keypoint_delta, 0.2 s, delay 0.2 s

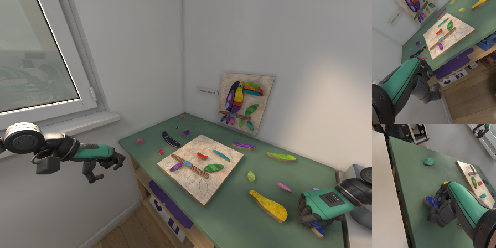R 407 488 197, 0 100 0, -100 0 -2, 11, tips 18 28 106, 18 64 108, 7 44 69, -10 40 62, -21 39 56. L -256 343 279, 0 100 -1, -67 -1 -74, 17, tips 17 -25 106, 17 -69 108, 6 -43 74, -10 -40 66, -21 -39 60. Base. Camera 1288, 0 48 88, 100 1 0

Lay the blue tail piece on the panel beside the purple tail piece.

R486479516489499501511499501t500502499i500495499m500501496r500500497l500501497 L500500500503500504497500497t500500500i500499501m500500500l499500499 B500500500
